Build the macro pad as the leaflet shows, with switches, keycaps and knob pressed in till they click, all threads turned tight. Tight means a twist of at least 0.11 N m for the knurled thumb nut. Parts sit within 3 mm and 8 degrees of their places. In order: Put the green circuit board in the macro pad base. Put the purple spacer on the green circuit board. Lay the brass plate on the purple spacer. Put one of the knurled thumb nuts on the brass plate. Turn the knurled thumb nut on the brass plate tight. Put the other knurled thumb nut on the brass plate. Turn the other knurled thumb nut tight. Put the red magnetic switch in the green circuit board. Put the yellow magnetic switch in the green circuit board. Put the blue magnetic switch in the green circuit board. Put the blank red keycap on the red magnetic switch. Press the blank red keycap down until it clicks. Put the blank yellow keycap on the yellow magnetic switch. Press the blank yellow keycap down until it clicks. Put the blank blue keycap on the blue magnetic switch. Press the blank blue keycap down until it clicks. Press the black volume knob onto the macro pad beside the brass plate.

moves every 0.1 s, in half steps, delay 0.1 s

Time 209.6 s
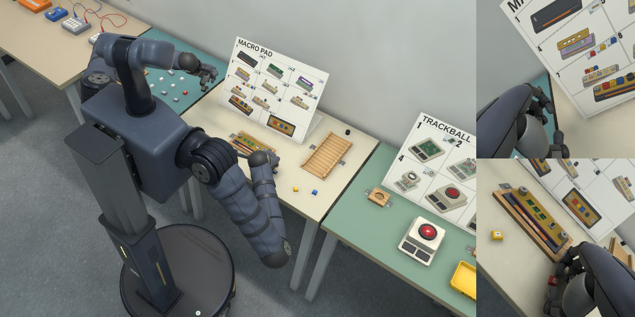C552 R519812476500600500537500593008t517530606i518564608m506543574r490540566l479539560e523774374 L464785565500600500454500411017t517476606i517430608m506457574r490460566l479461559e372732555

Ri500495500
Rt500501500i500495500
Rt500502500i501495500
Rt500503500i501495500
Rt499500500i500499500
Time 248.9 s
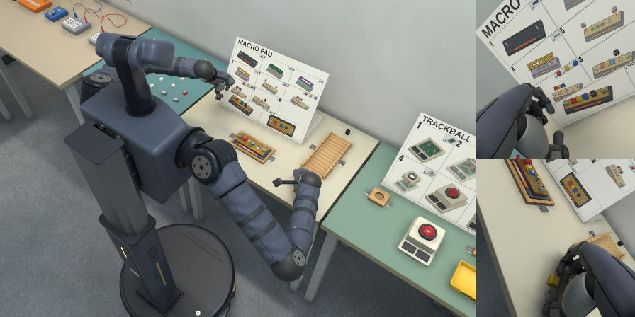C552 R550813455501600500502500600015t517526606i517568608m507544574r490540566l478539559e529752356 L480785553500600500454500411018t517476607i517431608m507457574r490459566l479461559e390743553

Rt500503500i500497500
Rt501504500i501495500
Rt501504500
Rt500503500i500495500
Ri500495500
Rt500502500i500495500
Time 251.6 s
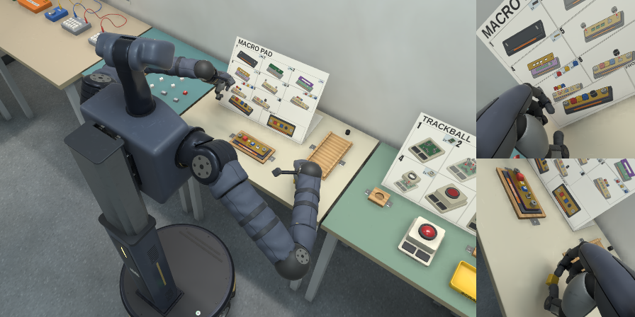C552 R547800459500600500506500600005t518532607i518559609m507545563r490542556l478542551e532750358 L480785553500600500454500411018t517476607i517431608m507457574r490459566l479461559e390743553

R434494583500526500500e499588579
R427498593500532500500e480614605
R423500595500536500500e463618624
R422500596501536498500e450608635
R422498596501536498500
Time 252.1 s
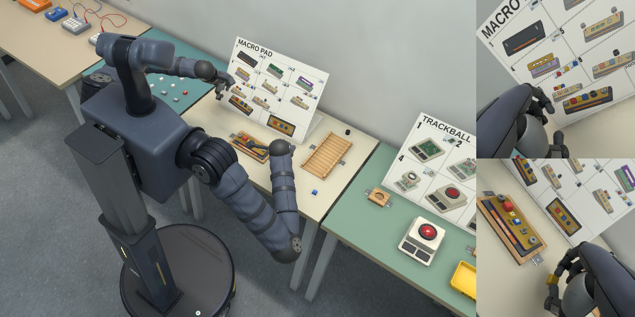C552 R530799479500600499530501595005t518532607i518559609m507545563r490542556l478542551e529772379 L480785553500600500454500411018t517476607i517431608m507457574r490459566l479461559e390743553

R425498592500534500500
R430500585500528500500
R439504572501520498500
R453512554501514498500
R472524531500510500500
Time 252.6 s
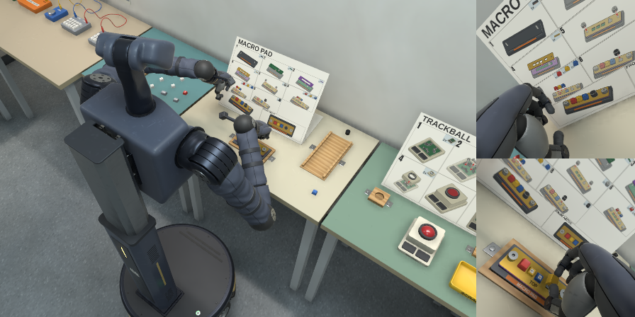C552 R509799505501600500556500583005t518532607i518559609m507545563r490542556l478542551e511790417 L480785553500600500454500411018t517476607i517431608m507457574r490459566l479461559e390743553

R491532513
R498526503
hold
hold
hold
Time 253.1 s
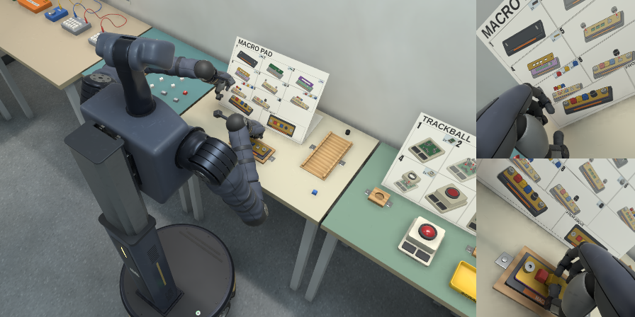C552 R506805508500600500559500581005t518532607i518559609m507545563r490542556l478542551e509791417 L480785553500600500454500411018t517476607i517431608m507457574r490459566l479461559e390743553

hold
hold
R503502500
R503504500
R500506500
R498506499
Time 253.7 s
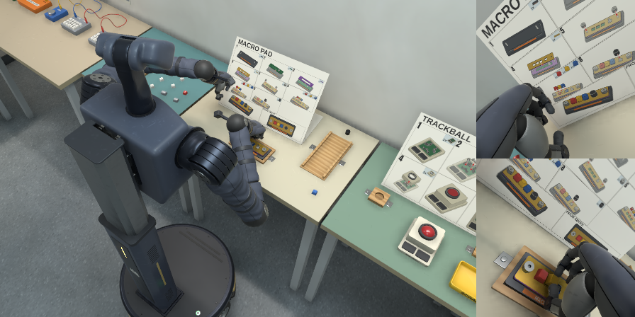C552 R507805508500600500559500581005t518532607i518559609m507545563r490542556l478542551e509791417 L480785553500600500454500411018t517476607i517431608m507457574r490459566l479461559e390743553

R498506499
R500504500
hold
hold
R500500500t499505497i501494497
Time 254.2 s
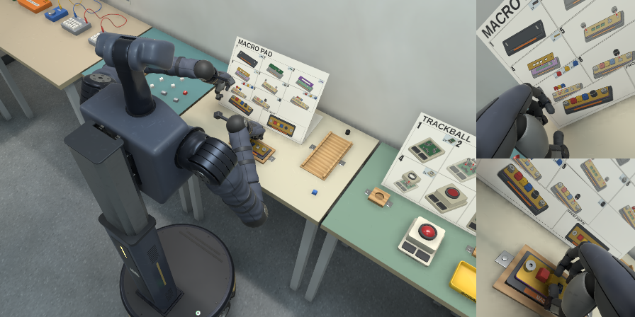C552 R507806508500600500559500581005t518532607i518559609m507545563r490542556l478542551e509791416 L480785553500600500454500411018t517476607i517431608m507457574r490459566l479461559e390743553

R500498500t501500500i500499500
R500496500t500498500i500502500
R500494500t500496501i500503500
R500490500t500495500i500505499
R497488498t499498500i499505500m500499503r500499502l500499501
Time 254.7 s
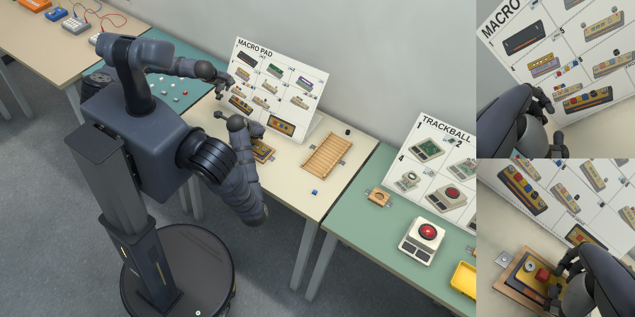C552 R507805508500600500559500581009t518529607i518562609m507545563r490542556l478542551e509791416 L480785553500600500454500411018t517476607i517431608m507457574r490459566l479461559e390743553

R488490486i499503499m500499506r500497503l501497503
R479496475r500499506l500499504
R484504481t500501499m500500506r500499504l500499503
R495510494m500500506r500500503l501499506
R500510500r500500502
